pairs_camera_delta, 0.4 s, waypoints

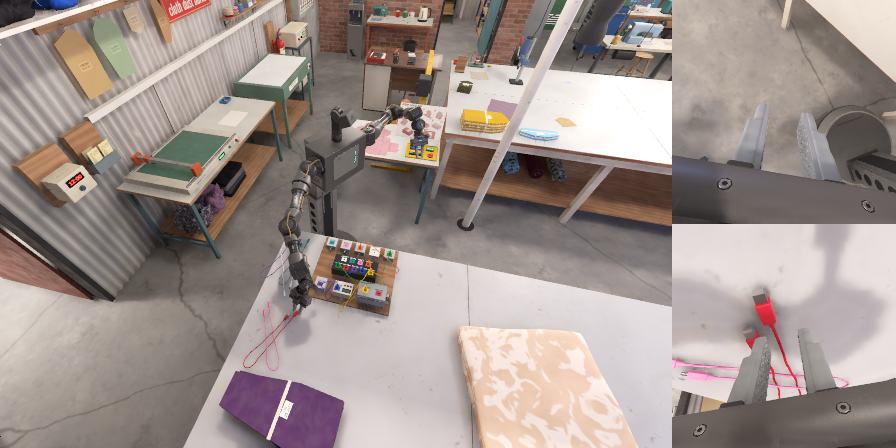R -203 454 1538, -24 86 46, 81 44 -40, 27. L 581 -470 2038, 13 95 30, -97 19 -16, 27. Base. Camera 2391, -1 -66 -75

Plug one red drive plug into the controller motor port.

R: position x=-9 y=+16 z=+34 rotation rx=-0.1 ry=+0.0 rz=+0.0 | L: position x=+0 y=+0 z=+0 | base forward=+0 left=+0 turn_left=+0.0
